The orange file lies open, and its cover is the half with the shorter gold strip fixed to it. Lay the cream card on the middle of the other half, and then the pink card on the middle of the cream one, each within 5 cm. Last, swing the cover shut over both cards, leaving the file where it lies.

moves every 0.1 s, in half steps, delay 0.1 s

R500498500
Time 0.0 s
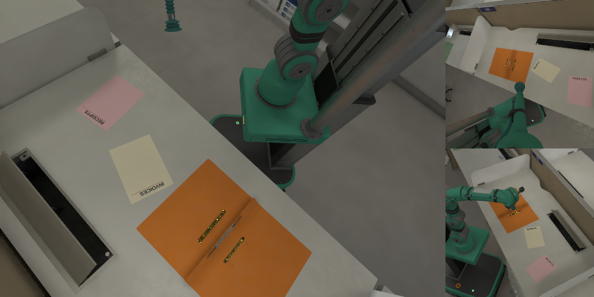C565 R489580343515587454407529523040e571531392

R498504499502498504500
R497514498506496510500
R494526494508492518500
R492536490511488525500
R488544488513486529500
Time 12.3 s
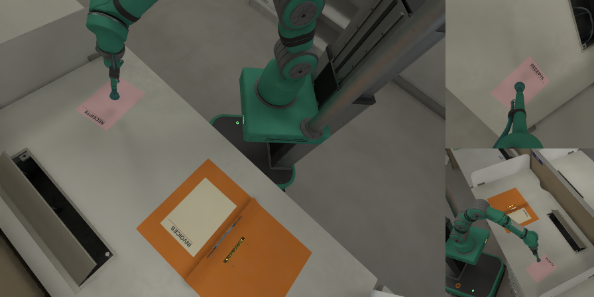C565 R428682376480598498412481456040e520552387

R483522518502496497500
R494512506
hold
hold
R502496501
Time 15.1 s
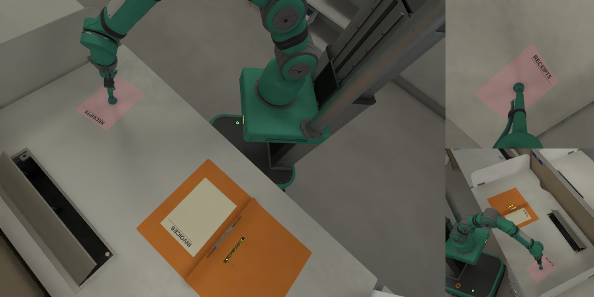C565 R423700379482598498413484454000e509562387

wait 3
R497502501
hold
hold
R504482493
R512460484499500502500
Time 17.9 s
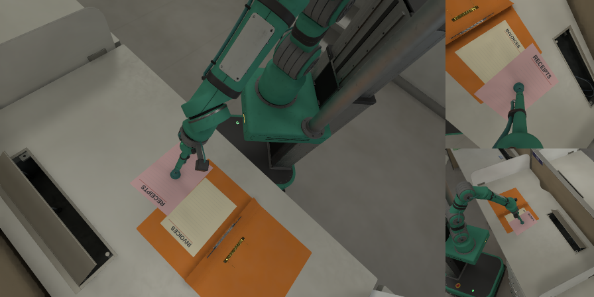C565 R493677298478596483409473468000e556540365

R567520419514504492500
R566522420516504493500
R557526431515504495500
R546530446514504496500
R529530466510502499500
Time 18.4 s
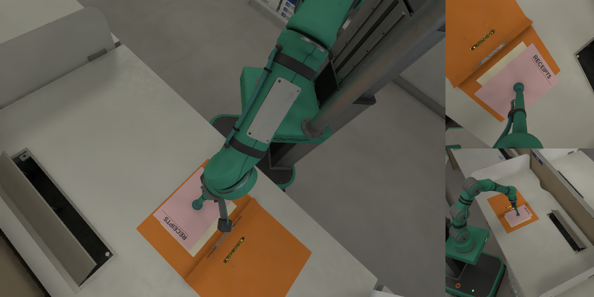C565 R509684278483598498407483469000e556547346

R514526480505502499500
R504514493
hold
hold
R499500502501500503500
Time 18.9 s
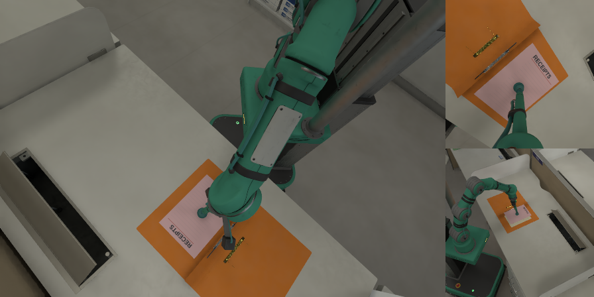C565 R511688276484599501406485469000e555550342

hold
hold
R499518502
R498536503
R496542502
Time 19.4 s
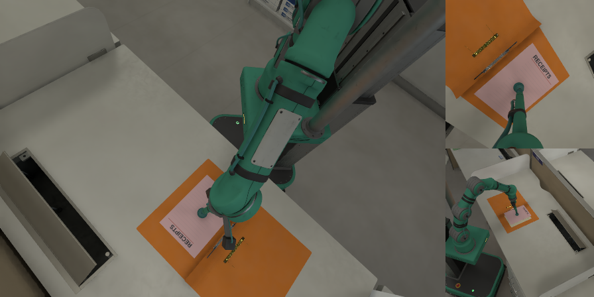C565 R512692276483599502406485469000e554552340

R497532501
R500522500
R500514500500500500530
hold
R497502501
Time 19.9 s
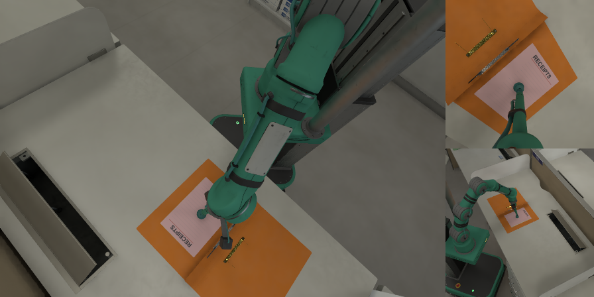C565 R511698276484599502406485469000e553555337

hold
hold
hold
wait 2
R507478500496498500500
R516456496490494501500
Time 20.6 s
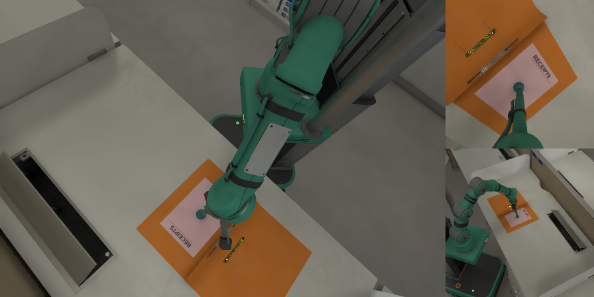C565 R511698276483599501406485469040e554554339

R535438488483490501500
R555434481477488500500
R572438473472486500500
R584448468472486497500
R591460468475486495500
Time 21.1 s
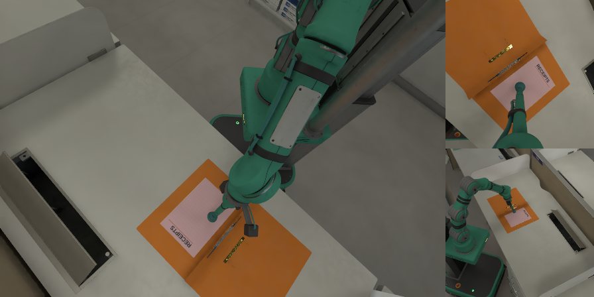C565 R525682271483597480410477463040e565542354

R594468467478484494500
R596476464482484494500
R596482464488486493500
R599488463496486495500
R599492463502486497500
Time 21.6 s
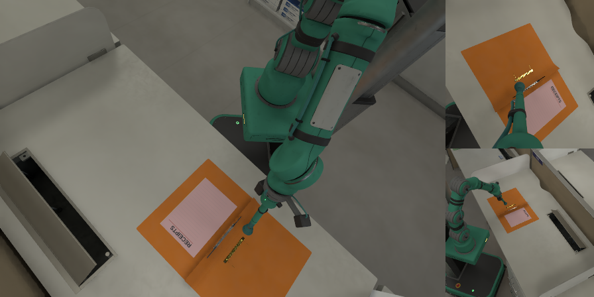C565 R551675261491593463414474455040e573540359

R600498464511486497500
R599502463519488500500
R596506464524488503500
R591512468529490506500
R582516472531490507500
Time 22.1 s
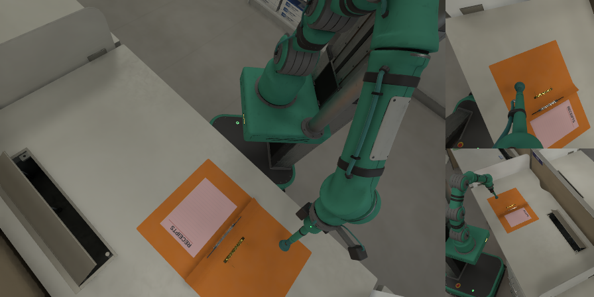C565 R578676251493597478421481442040e582546343

R571520474531492507500
R555524481528494507500
R543530486524494507500
R526528492518496506500
R508522498511498504500
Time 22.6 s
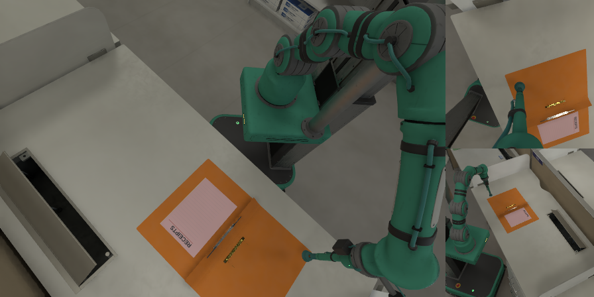C565 R594683245486599503426492433040e591561324

R500510500
R499502502
R499498502500498500500
hold
hold
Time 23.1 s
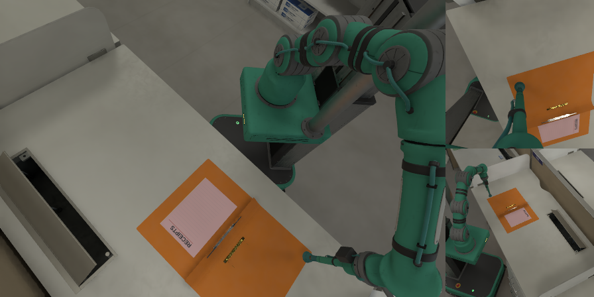C565 R595686245484598507427493432040e592563322

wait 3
R499496502
hold
R499496502
hold
hold
R499522502
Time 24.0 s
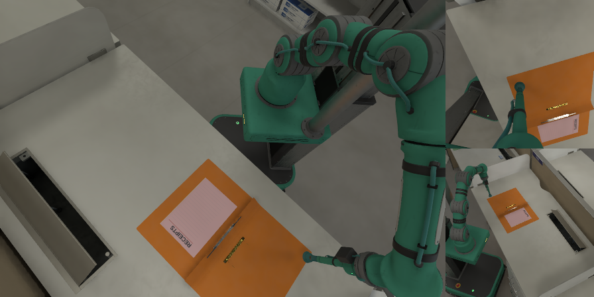C565 R595686245484598507427493432040e592563322

R497544501
R496550502
R494542503
R492534505
R491524504
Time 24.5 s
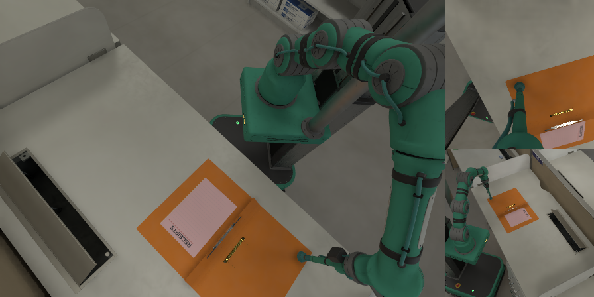C565 R594697245484598507427493432040e592568318

R492514505
R494508503
hold
R499502502
R499502502500500500460
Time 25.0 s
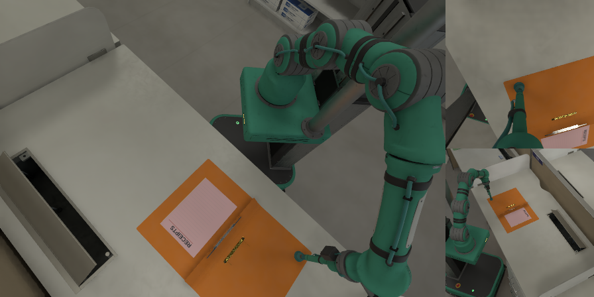C565 R593699245484598507427493432040e592568318

hold
hold
hold
hold
hold
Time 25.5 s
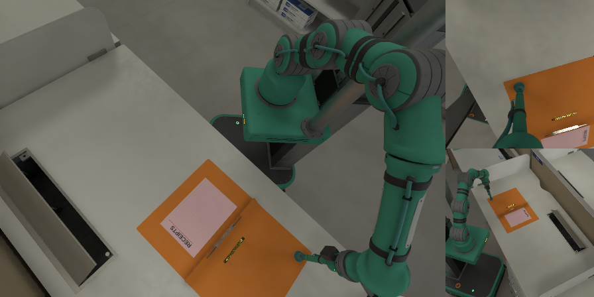C565 R593700245484599506427493432000e592568318

hold
hold
R499486502498502496500
R499472502493502491500
R499456502488500486500
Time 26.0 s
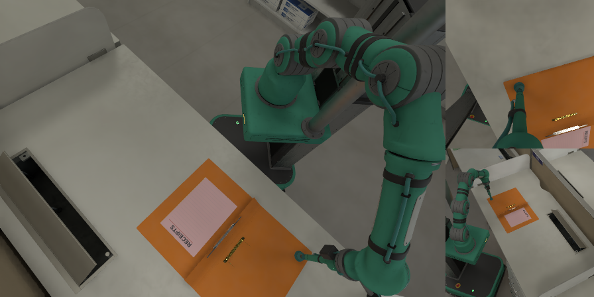C565 R593697245488599504426494433000e590565320

R496446502483500481500
R492438505479500476500
R490436508479500473500
R489434510479500473500
R487434513479502473500
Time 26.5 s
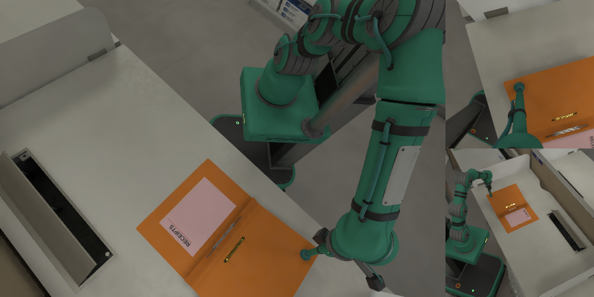C565 R591681247511598483426497433000e580550338

R483438518479502473500
R480440518479500473500
R476442521479500473500
R475444522479500473500
R471448525479500473500e476482553
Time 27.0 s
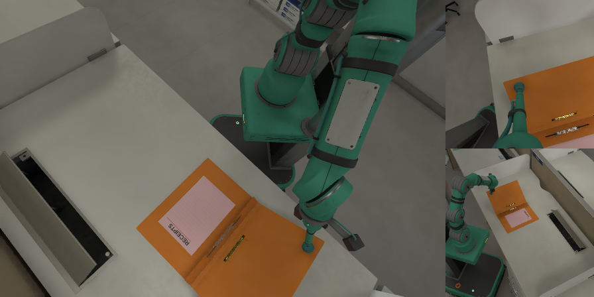C565 R585665252536585462425502433000e572542357

R469452526478502475500e480486546
R467454529478502475500e479490539
R467456532478500475500
R465460532479500473500
R462466533479500473500
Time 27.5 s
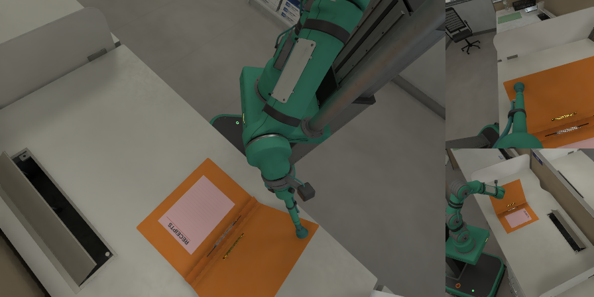C565 R575653261555563445426506433000e566540366

R460470537478500475500
R459472538478500475500
R457476537478500475500
R457482537478500475500
R456486539479500473500
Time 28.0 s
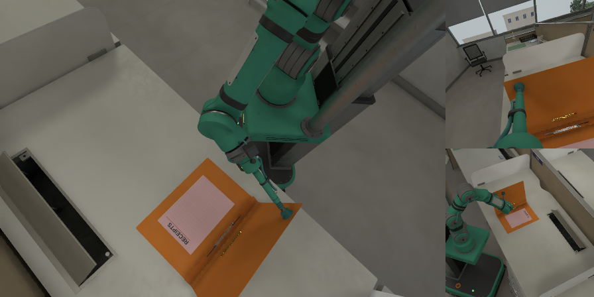C565 R563646271567534434428508431000e554545366

R455490541479500473500
R455494541477500472500
R455496541476500474500
R454502543476500474500
R454506543477500472500
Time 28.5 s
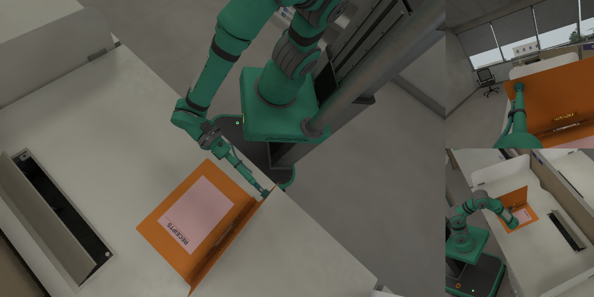C565 R550645283571500430430511429000e533559361

R455510541477500472500
R459514538476500474500
R464516534479500476500
R469514528483500481500
R479510520488500486500
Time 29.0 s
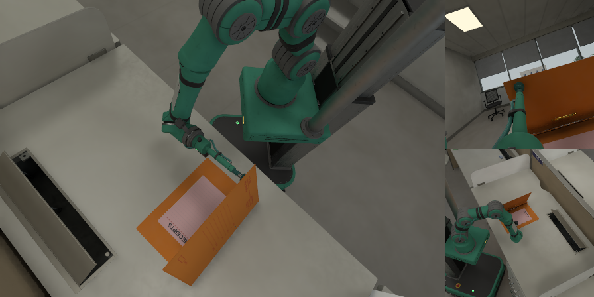C565 R539649293568470433434512426000e514580358

R487508513492502490530
R495504509496502495500
hold
hold
R500498500
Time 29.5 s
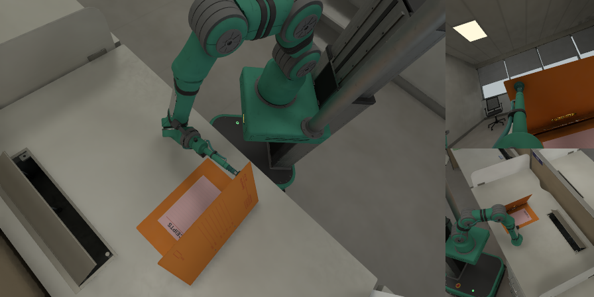C565 R537650295566464434434512426040e511585358

hold
R499500502
R487510513504500505500
R473520526508500510500
R467528532512500514500
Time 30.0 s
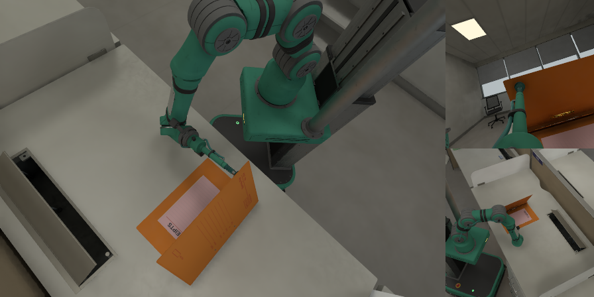C565 R533653297567469433433512427040e509585361

R466534533515498518500
R464540534519498523500
R463548536522500525500
R463550536522500525500
R465552532522500525500
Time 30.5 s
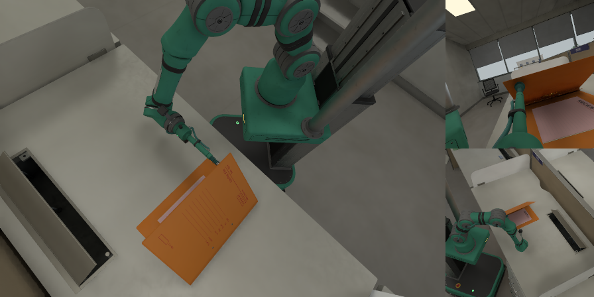C565 R523665306571494430431512429040e507581371

R468554530524500526500
R471556529523500528500
R473558526523500528500
R477558523522500525500
R482556519521500524500
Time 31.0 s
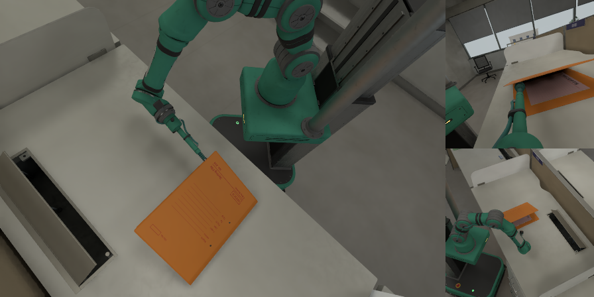C565 R515681314569525432428510431040e509577376

R486550515520498521500
R489542510517500519500
R490534508512500514500
R490522513507500509500
R484510516
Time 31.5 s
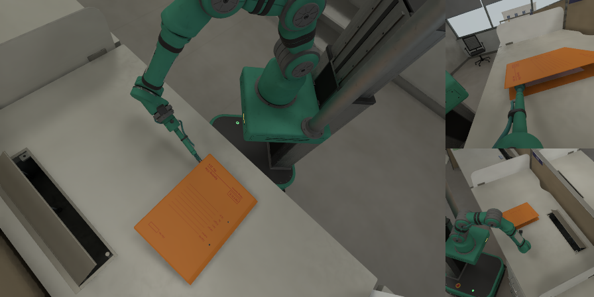C565 R512692317564543436427508432040e510576377

R477504523
R472500528
R473494526
R475490522
R487492513
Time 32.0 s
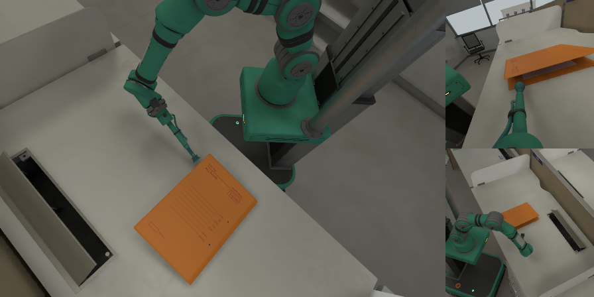C565 R505692323564543436427508432040e507577381

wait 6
R502498501
hold
hold
R500472504506502506500
R499446506509506512500
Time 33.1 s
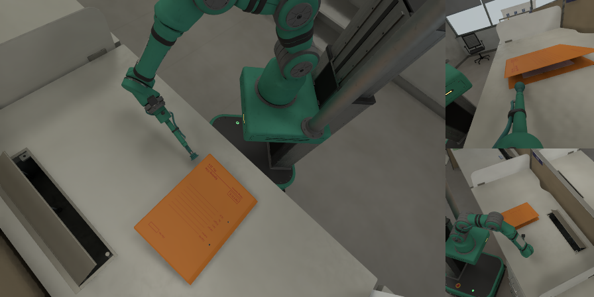C565 R504690324563545437427508433040e509574381

R508432495511510521500
R523436481515512525500
R536458466517514526500
R546486457519516527500
R545518459517514526500
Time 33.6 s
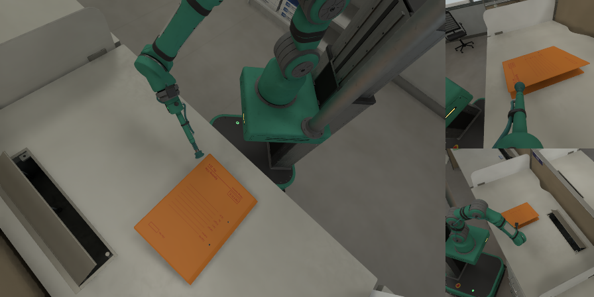C565 R511678318542566438418499443040e537552381

R534538467515512525500
R520546482510510518500
R509542493506506510500
R501534498
R500522500501502503500
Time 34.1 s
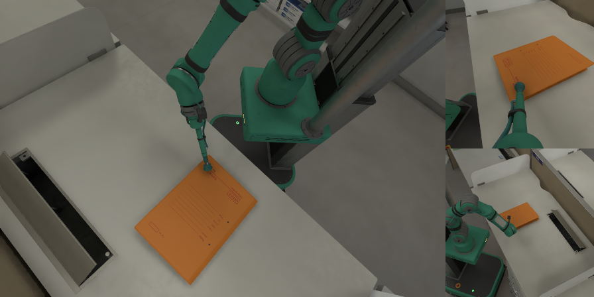C565 R516689313528576442415492448040e545551378

R500512500
R500508500
R500506500
R502504501
R502504501
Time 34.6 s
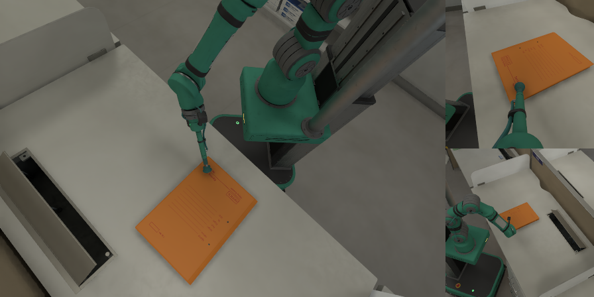C565 R516691312527577442415491449040e544552378

R499506502
R499504502
R500502500
Re461480484
R502500501
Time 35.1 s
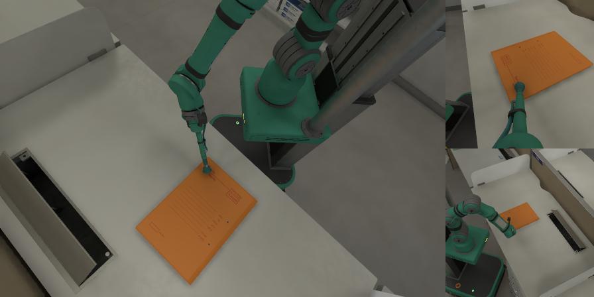C565 R516693312527577442415491449040e543553377

hold
hold
R497482501502502504500
R496462502507504509500
R490444506512508519500
R483434509515514525500
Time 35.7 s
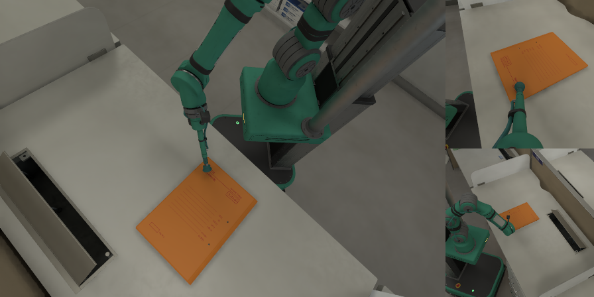C565 R515686313519581445414487451040e553547380

R476426516519516527500
R468426523519514527500
R461434526519514527500
R463444527518514525500
R468456523514510520500
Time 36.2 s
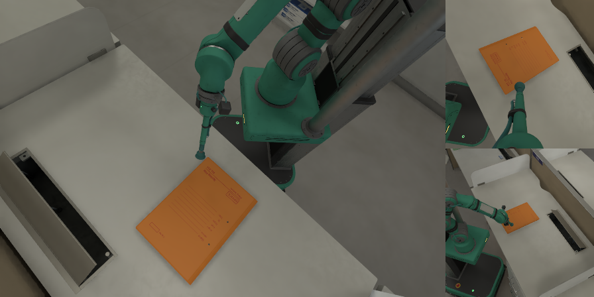C565 R506668319490590458413472460040e576537391

R473468519510508515500
R484484511507506509500
R495494504
R501500503500500500500
hold
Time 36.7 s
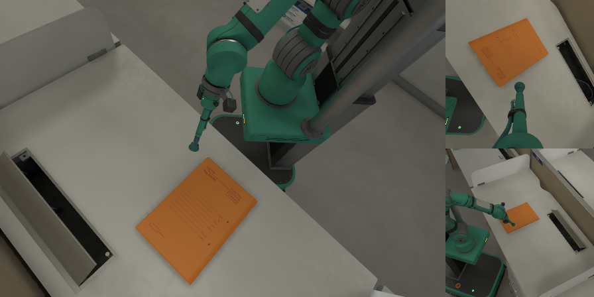C565 R503664321482591463413467462040e579536393

hold
hold
hold
R500498500
hold
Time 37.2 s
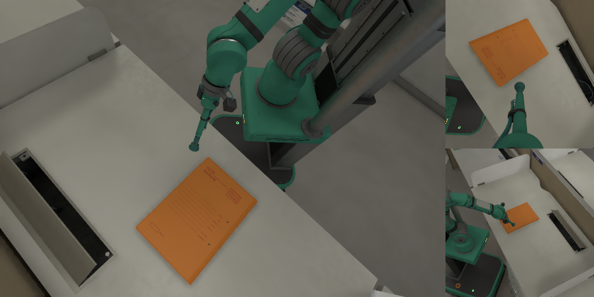C565 R503664321482591463413467462040e579536393

hold
hold
hold
hold
hold
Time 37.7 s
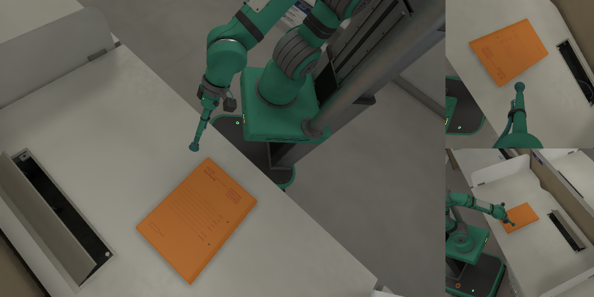C565 R503664321482591463413467462040e579536393

done
